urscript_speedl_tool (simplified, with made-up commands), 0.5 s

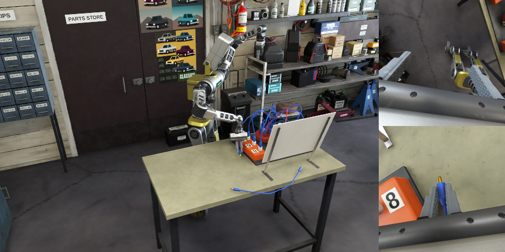R 295 1078 1741, 6 90 -44, -100 4 -5, 15. L 542 629 2451, 0 100 0, -42 0 -91, 110. Base. Camera 1151, -2 45 89, 100 4 0

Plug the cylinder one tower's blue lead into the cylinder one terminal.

right: speedl(in_tool([0.007, 0.015, -0.068, -0.07, -0.16, 0.25]), a=5)
right: rq_move(255)
left: speedl(in_tool([0.000, 0.000, 0.000, 0.00, 0.00, 0.00]), a=5)
left: rq_move(0)
set_base([0.000, 0.000, 0.000])
